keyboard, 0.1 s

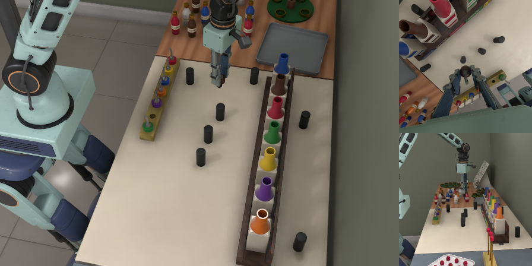R 56 927 970, -1 100 0, -55 0 -83, 29. Base. Camera 1903, 0 77 63, 100 0 0

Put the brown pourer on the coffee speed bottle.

> d17 r7 q4 x29
